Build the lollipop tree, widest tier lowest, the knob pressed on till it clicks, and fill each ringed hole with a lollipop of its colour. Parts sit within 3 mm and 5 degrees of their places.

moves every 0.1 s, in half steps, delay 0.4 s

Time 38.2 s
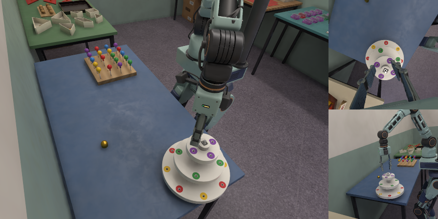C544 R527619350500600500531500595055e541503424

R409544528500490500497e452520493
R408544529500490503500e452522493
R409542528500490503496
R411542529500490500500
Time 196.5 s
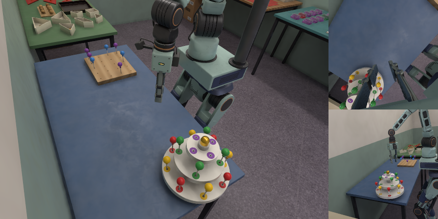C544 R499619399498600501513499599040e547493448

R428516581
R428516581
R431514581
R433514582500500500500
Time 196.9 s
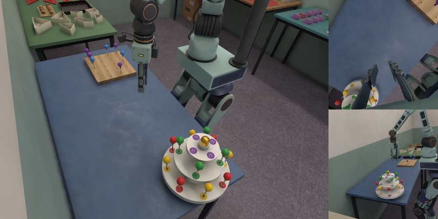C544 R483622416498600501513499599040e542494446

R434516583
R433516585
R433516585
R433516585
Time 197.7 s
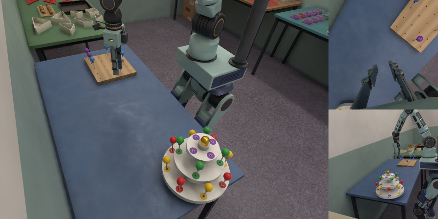C544 R452629453499600501513499599040e519501443

R435516586
R436516584502500501500
R435514586
R433516585
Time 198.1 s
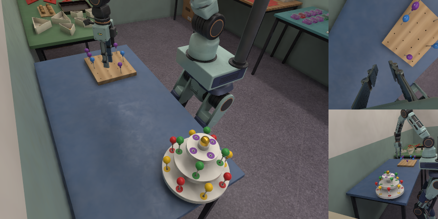C544 R438632472500600500513500599040e503508446

R436516584
R435516586
R437514583
R437514583500500500500e452564551
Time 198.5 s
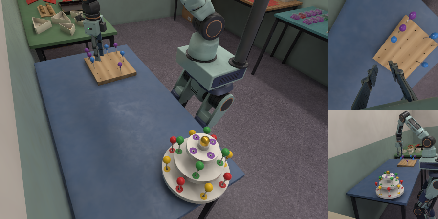C544 R424636490500600501513499599040e489518455

R447512570e461560546
R462510551
R476504530
R489502511
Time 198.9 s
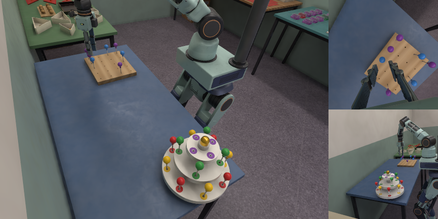C544 R409639509501600501513499599040e477532467

hold
hold
hold
R500514500
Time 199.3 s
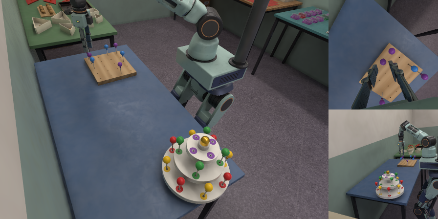C544 R404641516501600500513499599040e473539473

R500528500
R500538500
R503540500
R502534501
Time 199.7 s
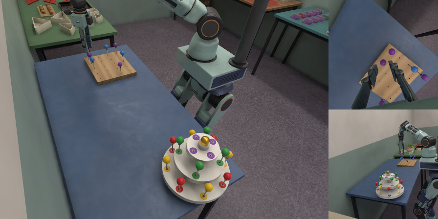C544 R404642516500600501513499599040e473539472

R500526500
R498514499
hold
hold
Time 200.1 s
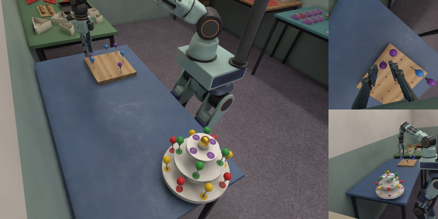C544 R404650516500600501513499599040e471543473

R500500500500500500481
R500500500
hold
hold
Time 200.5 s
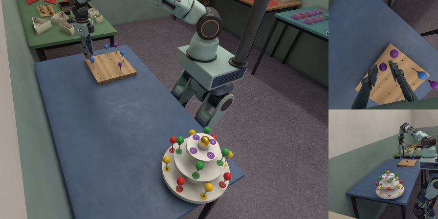C544 R404652516500600501513499599040e471544473

hold
hold
R500486500500500500496
R500464500
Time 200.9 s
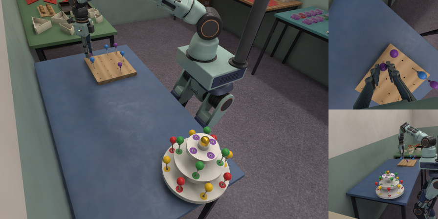C544 R404652516500600501513499599024e471544473

R501438498
R504418495
R508406486500500500500
R514402470
R524412450500500500500e539442457
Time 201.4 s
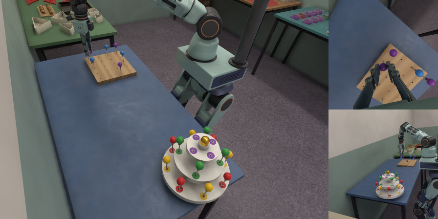C544 R404644516500600501513499599024e473540473

R529426434
R536440422
R540452414
R542462408
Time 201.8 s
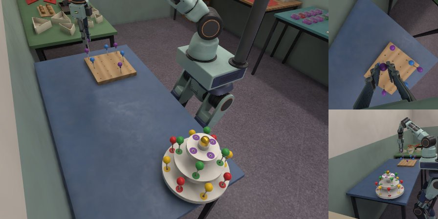C544 R407624510499600501513499599024e480527467

R543468407
R545470408500500500500
R545470408
R548472408e560466466
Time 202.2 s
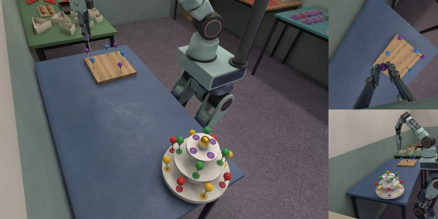C544 R415613491499600501513499599024e493515456

R549476409
R552480408
R556482409
R558484413
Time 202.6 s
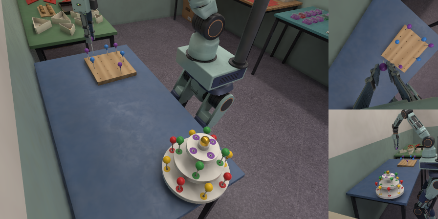C544 R426606471498600501513499599024e507506448

R560488415500500500500
R563492414
R566494417
R567496418
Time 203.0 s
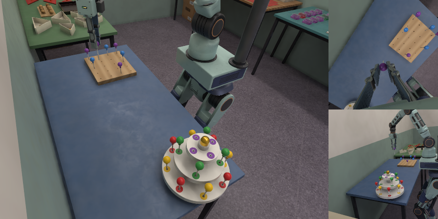C544 R438602451498600502513499599024e521499446

R569498419
R570500418
R569500419
R569500419
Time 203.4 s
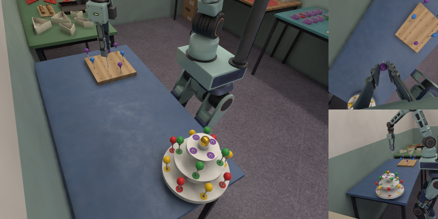C544 R452601433497600502513499599024e533495448

R569500419500500500500
R570500418
R570500418
R568500421
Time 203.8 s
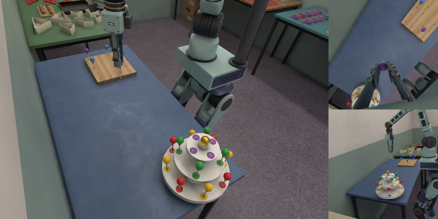C544 R468601415497600502513499599024e540493451

R569500419
R569500419e517506472
R569500419
R569500419
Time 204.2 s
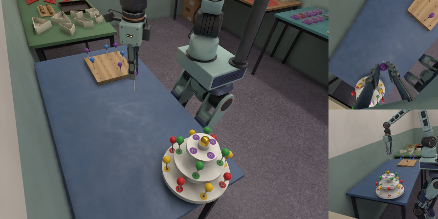C544 R483601397496600502513498599024e544493449

R569500419500500500500
R570500418
R570500418
R569500419
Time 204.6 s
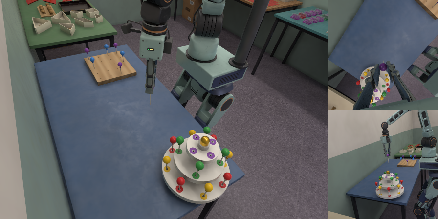C544 R499601379496600503513498599024e547494443

R569500419
R569502419
R566506422499500502500
R554512438
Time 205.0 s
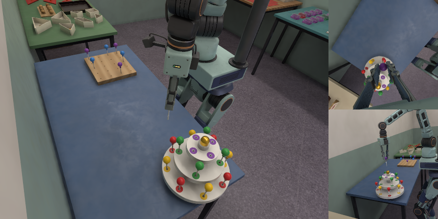C544 R514601361496600503513498599024e551497433

R535520459
R517520478
hold
R501500498
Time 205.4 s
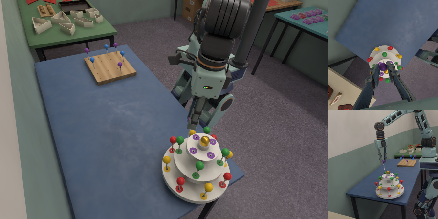C544 R528602345495600503514498599024e555503422

hold
hold
R499514502
R499524502500500497500e505506491
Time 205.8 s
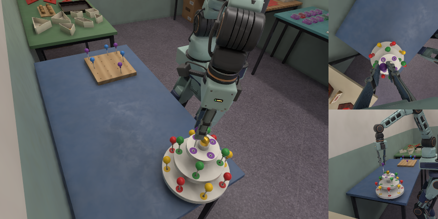C544 R530604342495600502513498599024e556504420

R500526500
R500522500
R500520500
R500520500
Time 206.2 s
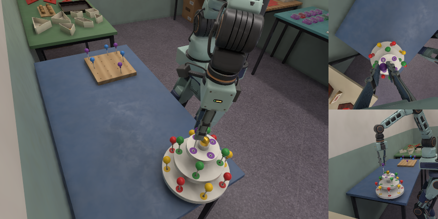C544 R530607342496600502514498599024e556505419

R500518500
R500516500
R500510500
hold
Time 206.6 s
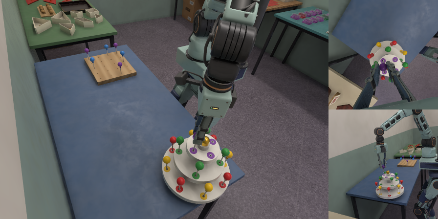C544 R530612342497600502513498599024e556506417

hold
R500500500500500500516
hold
hold
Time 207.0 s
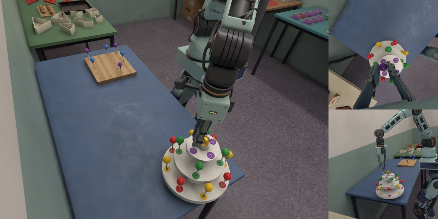C544 R530614342497600502513498599024e556506417

hold
R500496500
R500476500
R500452500
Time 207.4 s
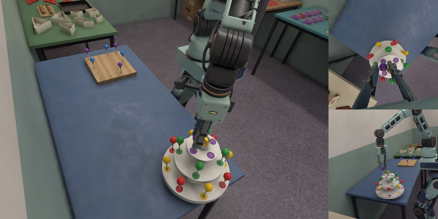C544 R530614342497600502513498599041e556506417

R493430509
R484420523
R466438547
R451468568
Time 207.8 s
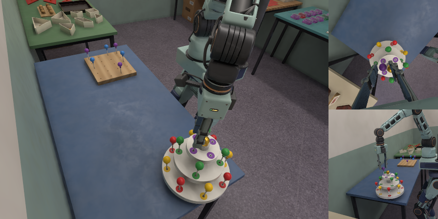C544 R530609342497600502513498599041e556505418

R442498579
R441516584
R440526585
R441528584501500498500
